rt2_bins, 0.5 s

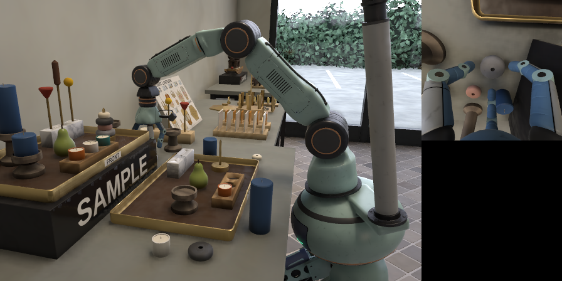R 510 -232 50, 0 0 -100, 74 67 0, 69, tips 0 -43 147, 37 22 147, -37 22 147. Base. Camera 391 941 428, -8 -95 -29, -100 8 1

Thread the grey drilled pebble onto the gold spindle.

0 128 129 102 127 129 127 131 128 128 128 128 128 128 128 128 128 128 128 128
